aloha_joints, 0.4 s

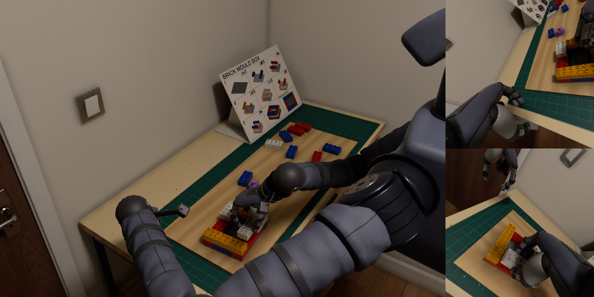R joints 38 -2 -69 103 3 -99 60, 429 126 83, 0 0 -100, 98 20 0, 26, tips 15 26 124, 23 66 125, 6 66 125, -10 42 56, -22 42 51. L joints 46 64 -50 91 86 -54 -24, 560 342 106, 0 0 -100, -76 65 0, 42, tips 15 -18 124, 23 -75 125, 7 -75 125, -10 -40 66, -21 -39 60. Torso joints 765. Camera -77 727 852, 58 -60 -55, -73 -68 -4
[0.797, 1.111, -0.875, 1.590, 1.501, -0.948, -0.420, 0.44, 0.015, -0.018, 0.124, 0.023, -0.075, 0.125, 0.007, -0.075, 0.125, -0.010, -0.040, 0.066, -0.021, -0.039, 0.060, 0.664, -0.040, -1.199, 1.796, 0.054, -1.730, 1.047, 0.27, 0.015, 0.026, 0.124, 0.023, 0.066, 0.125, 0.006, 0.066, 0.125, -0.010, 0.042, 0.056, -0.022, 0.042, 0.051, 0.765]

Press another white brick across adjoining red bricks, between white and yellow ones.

[0.797, 1.110, -0.875, 1.588, 1.503, -0.949, -0.422, 0.44, 0.015, -0.018, 0.124, 0.023, -0.075, 0.125, 0.007, -0.076, 0.124, -0.010, -0.040, 0.065, -0.021, -0.039, 0.060, 0.716, -0.055, -1.263, 1.753, 0.072, -1.757, 1.078, 0.11, 0.018, 0.054, 0.113, 0.021, 0.050, 0.120, 0.006, 0.053, 0.119, -0.011, 0.042, 0.056, -0.022, 0.042, 0.051, 0.765]
